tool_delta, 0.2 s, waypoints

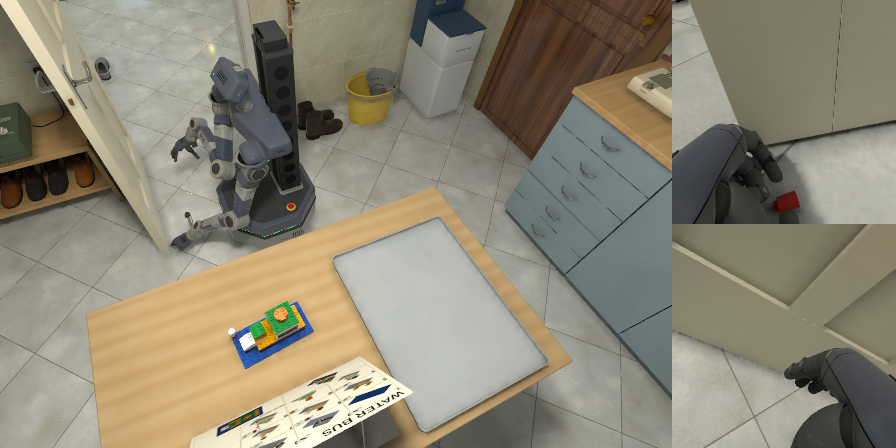R -749 1523 1483, 0 100 0, -98 0 -18, 96, tips 15 -12 123, 21 106 124, 4 106 125, -13 107 122, -28 104 102. L -786 1830 1146, -28 88 39, 81 0 59, 15, tips 17 -26 106, 17 -68 108, 7 -44 74, -10 -40 66, -22 -39 59. Base. Camera 1845, 3 82 58, 100 -4 0

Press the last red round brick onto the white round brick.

R500500500 L498499502500500500501t500500500i500500500m500500499r500500500l500500500 B500500500
